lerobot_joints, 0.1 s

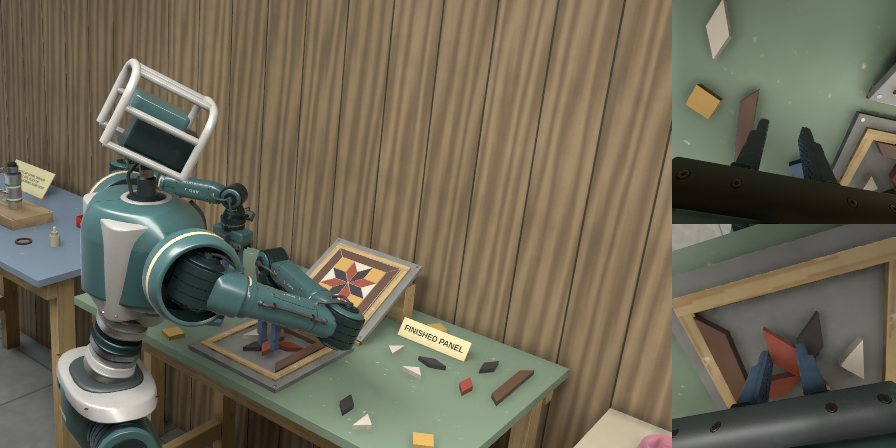R joints 68 15 -86 110 -111 96 74, 332 12 41, 0 0 -100, -34 94 0, 29. L joints 80 76 -85 118 -94 87 -118, 378 340 97, 0 0 -100, 35 -94 0, 36. Torso joints 423. Base. Camera -456 -1486 923, 51 80 -32, 86 -51 8
{"right_j1.pos": 67.7, "right_j2.pos": 14.6, "right_j3.pos": -85.5, "right_j4.pos": 110.4, "right_j5.pos": -110.9, "right_j6.pos": 96.0, "right_j7.pos": 74.2, "right_grip.pos": 26, "left_j1.pos": 80.0, "left_j2.pos": 76.3, "left_j3.pos": -85.3, "left_j4.pos": 118.1, "left_j5.pos": -94.4, "left_j6.pos": 86.6, "left_j7.pos": -117.9, "left_grip.pos": 33, "t1.pos": 423.4, "forward.pos": 0.0, "left.pos": 0.0, "turn_left.pos": 0.0}

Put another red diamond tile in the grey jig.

{"right_j1.pos": 67.3, "right_j2.pos": 14.2, "right_j3.pos": -85.9, "right_j4.pos": 109.5, "right_j5.pos": -111.0, "right_j6.pos": 95.5, "right_j7.pos": 73.3, "right_grip.pos": 24, "left_j1.pos": 80.0, "left_j2.pos": 76.3, "left_j3.pos": -85.3, "left_j4.pos": 118.1, "left_j5.pos": -94.4, "left_j6.pos": 86.6, "left_j7.pos": -117.9, "left_grip.pos": 33, "t1.pos": 423.4, "forward.pos": -0.1, "left.pos": 0.0, "turn_left.pos": 0.0}
